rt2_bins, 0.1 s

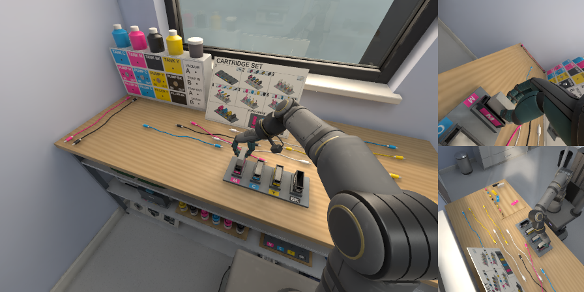R 418 253 101, 0 0 -100, 0 100 0, 13, tips 13 27 104, 20 53 105, 6 53 105. Base. Camera 15 188 552, 65 25 -72, 36 -93 0

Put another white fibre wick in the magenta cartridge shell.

0 128 128 128 128 128 128 255 128 128 128 128 128 128 128 128 128 128 128 128
